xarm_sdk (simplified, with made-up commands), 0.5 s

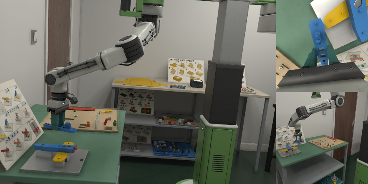R 702 288 98, 0 -1 -100, 33 94 0, 35. Base. Camera 383 1546 528, -2 -98 -20, -100 0 7
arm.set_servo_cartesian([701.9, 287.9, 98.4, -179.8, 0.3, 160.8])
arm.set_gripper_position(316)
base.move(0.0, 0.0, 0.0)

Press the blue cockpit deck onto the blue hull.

arm.set_servo_cartesian([688.4, 419.0, 103.7, -179.7, 0.3, 178.0])
arm.set_gripper_position(2)
base.move(-0.1, 0.0, 0.0)
